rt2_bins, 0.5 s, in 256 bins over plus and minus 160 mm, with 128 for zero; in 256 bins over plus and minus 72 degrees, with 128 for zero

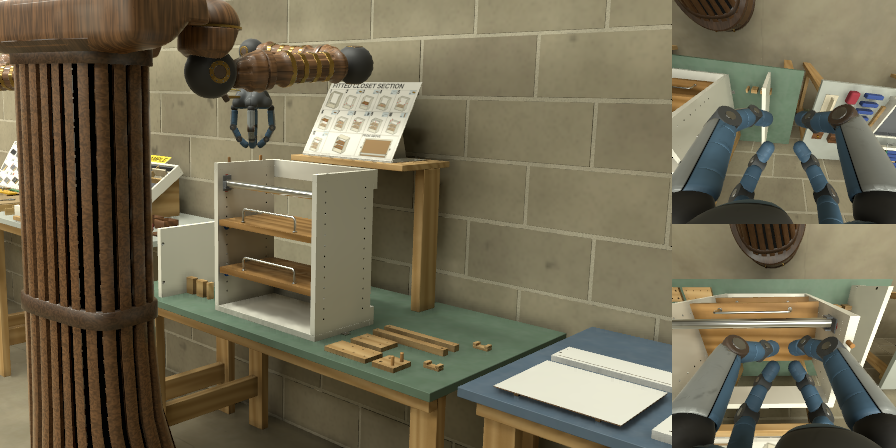R 550 48 573, 2 1 -100, 79 62 2, 27, tips 0 -23 179, 22 0 179, 0 23 179, -23 0 179. L 423 550 619, 20 0 -98, -69 71 -14, 50, tips 0 35 178, 35 0 179, 0 -35 178, -35 0 178. Base. Camera -1279 -1633 726, 79 58 -16, 59 -80 2

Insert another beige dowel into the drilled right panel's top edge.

0 105 22 124 127 128 127 220 128 128 128 128 128 128 128 128 128 128 128 128 128 129 128 128 128 128 189 128 128 128 128 128 128 128 128 128 128 128 128 128 128 128
